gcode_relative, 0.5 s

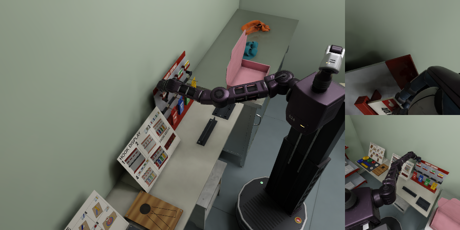R 460 -667 339, -38 -27 -88, 39 -91 12, 0, tips 12 34 105, 20 44 106, 5 46 105, -9 36 47, -18 35 43. Base. Camera 1028 447 1527, -32 -58 -75, -84 54 -6

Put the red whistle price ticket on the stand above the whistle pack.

G91 G1 X1.6 Y0.7 Z-4.4
